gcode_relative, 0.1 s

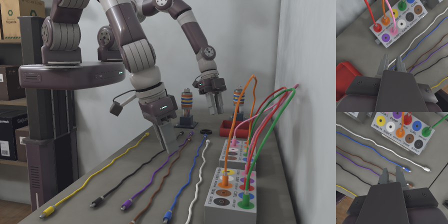R 495 -413 1033, 27 19 -94, 64 -77 3, 22. L 557 41 1034, 25 -28 -92, -77 -64 -2, 22. Base. Camera 678 -1088 1257, -26 94 -20, 96 27 0

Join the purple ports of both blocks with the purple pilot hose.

T1 G91 G1 X-11.8 Y1.1 Z-2.0 A-2.3 B3.1 C2.1 S27.4
T2 G91 G1 X-13.6 Y4.0 Z-2.1 A2.7 B2.1 C-1.5 S27.4
